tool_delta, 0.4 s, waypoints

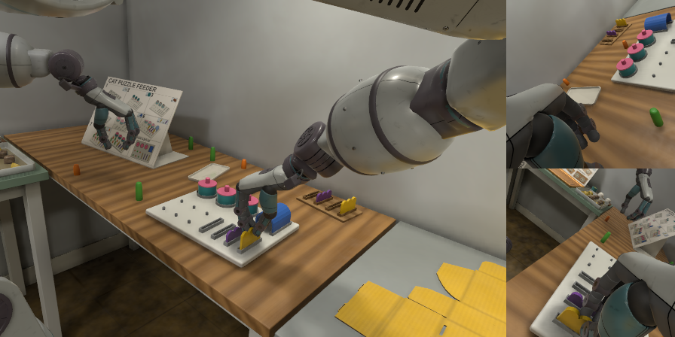R 32 405 701, -4 100 6, -81 -7 59, 0, tips 22 46 152, 33 67 154, 8 67 154. L -390 338 1031, 0 100 1, -94 0 -34, 30, tips 22 -33 153, 34 -83 155, 9 -84 154. Base. Camera 473, 3 35 94, 100 -8 0

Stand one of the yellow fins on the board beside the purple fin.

R501500504500500500499t500499500i500501500m500501500 L500500500500500500499t500500500i500500501m500500500 B500500500
